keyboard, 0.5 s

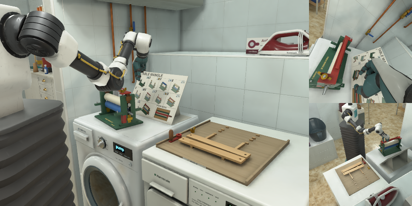R -97 185 1250, 0 100 0, -30 0 96, 18, tips 15 24 124, 15 70 125, 7 43 74, -10 40 66, -22 40 59. Base. Camera 1306, -1 26 97, 100 2 0

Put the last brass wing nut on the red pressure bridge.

> d55 f36 s34 e19 x10 index -1 -1 0 ring 0 -1 1 little 0 -1 0
